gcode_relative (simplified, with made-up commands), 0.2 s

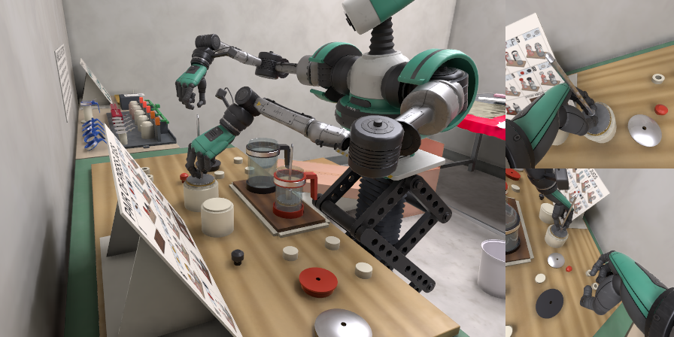R 511 -278 225, 0 0 -100, 77 64 0, 11, tips 18 28 107, 17 66 108, 7 43 74, -10 40 66, -21 39 59. L 567 -35 117, 7 -30 -95, -97 -23 0, 8, tips 16 -35 124, 24 -58 125, 7 -58 125, -10 -43 56, -22 -42 51. Base. Camera 799 831 466, -38 -85 -36, -92 40 1

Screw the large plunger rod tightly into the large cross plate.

T1 G91 G1 X0.0 Y0.0 Z0.0 A0.0 B0.0 C0.0 S11.8
T2 G91 G1 X0.6 Y-0.6 Z0.9 A0.0 B-0.1 C-21.6 S0.0
